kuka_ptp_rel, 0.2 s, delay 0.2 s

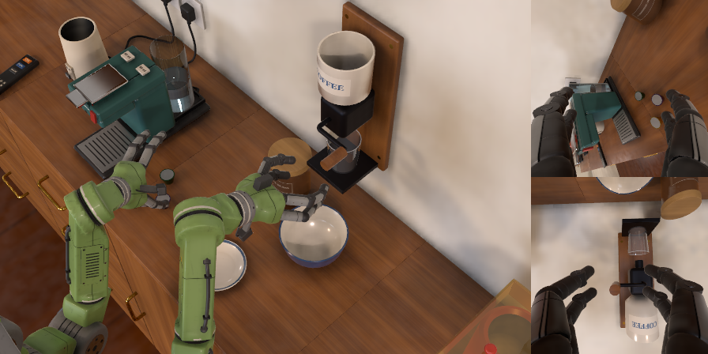R joints -37 46 15 88 113 106 74, 706 85 317, 91 0 -40, 0 100 0, 70, tips 18 -43 147, 18 43 146, -18 43 147, -18 -43 147. L joints 19 8 31 120 127 130 147, 563 388 195, 73 36 -58, -42 -42 -80, 126, tips 18 74 147, 18 -74 147, -18 -74 147, -18 74 147. Torso joints 622. Camera 156 -525 1451, 36 47 -80, 75 -66 -5

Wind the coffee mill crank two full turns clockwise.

R: PTP_REL {A1 1.58, A2 3.18, A3 -1.59, A4 -3.79, A5 2.78, A6 -3.20, A7 1.88}
R: GRIP(55.5)
R: SET_thumb({thumb_x 0.0, thumb_y 3.5, thumb_z 0.0})
R: SET_index({index_x 0.0, index_y -2.9, index_z 0.0})
R: SET_middle({middle_x 0.0, middle_y -2.9, middle_z 0.0})
R: SET_ring({ring_x 0.0, ring_y 2.9, ring_z 0.0})
